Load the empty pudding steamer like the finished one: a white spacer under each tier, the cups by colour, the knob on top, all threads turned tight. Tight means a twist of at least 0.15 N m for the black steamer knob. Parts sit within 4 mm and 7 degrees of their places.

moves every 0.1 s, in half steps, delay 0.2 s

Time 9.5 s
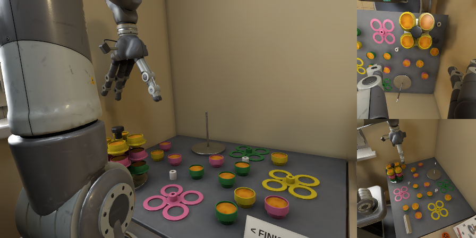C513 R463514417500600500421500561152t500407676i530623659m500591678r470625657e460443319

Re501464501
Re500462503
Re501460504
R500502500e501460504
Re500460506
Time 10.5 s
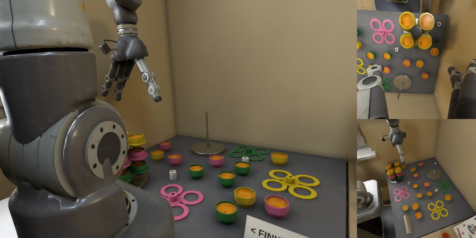C513 R464514417500600500421500561152t500407676i530623659m500591678r470625657e461422321

Re503460511
Re504460513
Re504460513
Re504460513
Re506460514
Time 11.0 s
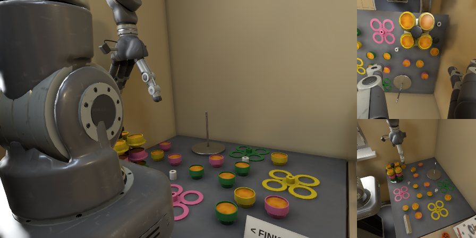C513 R464514417500600500421500561152t500407676i530623659m500591678r470625657e463411325

Re506460517
Re506460517
Re506462517
Re506464517
Re506464517
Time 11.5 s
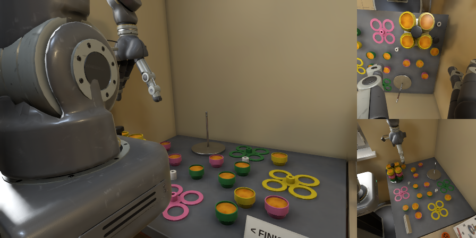C513 R464514417500600500420500561152t500407676i530623659m500591678r470625657e464400329

R501498499e506464520
Re507464521
Re507464521
Re507466524
Re507466524
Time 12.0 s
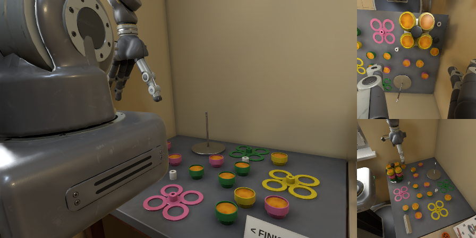C513 R464514417500600500421500561152t500407676i530623659m500591678r470625657e467388336

Re507466524
Re506468525
Re506468525
R500498500e507468527
Re509468528
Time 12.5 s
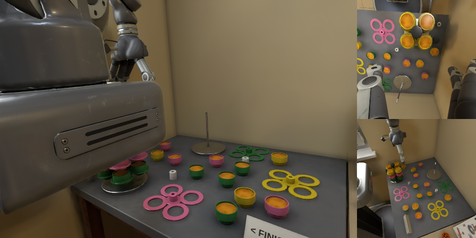C513 R464514417500600500420500561152t500407676i530623659m500591678r470625657e469379344

Re507470527
Re506476523
Re505480518
Re503482517
Re503482517
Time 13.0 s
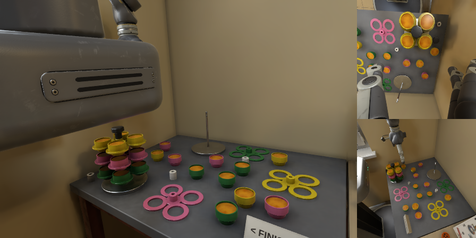C513 R464514417500600500421500561152t500407676i530623659m500591678r470625657e470373350

Re503484517
Re503486514
Re503488511
Re502490510
hold
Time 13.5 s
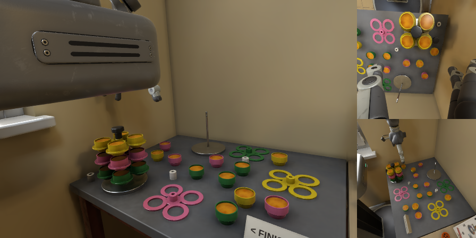C513 R463514417500600500421500561152t500407676i530623659m500591678r470625657e471369355

R500498500e502492507
Re502492507
hold
hold
hold
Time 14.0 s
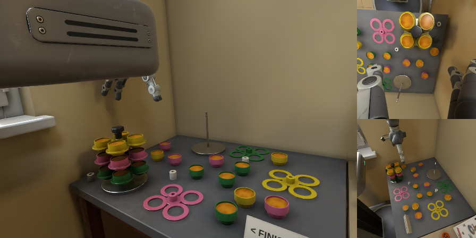C513 R464514417500600500421500561152t500407676i530623659m500591678r470625657e472366357

hold
hold
R506482503t500506500i500502498m500494500
R511470508500502500500t500512500m500488500
R521480515501516499500t500511500
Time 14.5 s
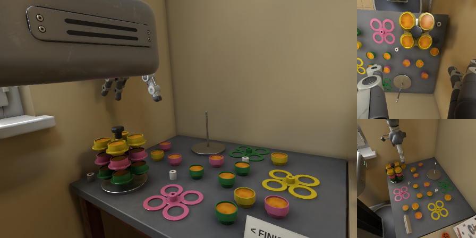C513 R464514417500600500420500561152t500408676i530623659m500590678r470625657e472366357

R530498521503532497500t500510499m500490499
R531512525506544494500t500508499m500490499
R531520522506550494500t500507500m500489500
R529522517504552493500t500506500m500488500
R529524517504552493500t500507500m500488500
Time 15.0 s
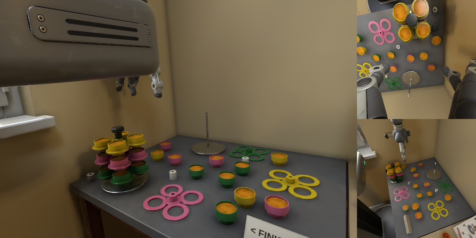C513 R471512422503600502439500580125t500424676i530622660m500572678r470625657e472366357

R526526514503552491500t500507500m500488500
R526528508503550491500t500508500m500488500
R524528504503550491500t500508500m500488500
R523528503501552490500t500509500m500488500
R520530500501552490500t500509500m500488500
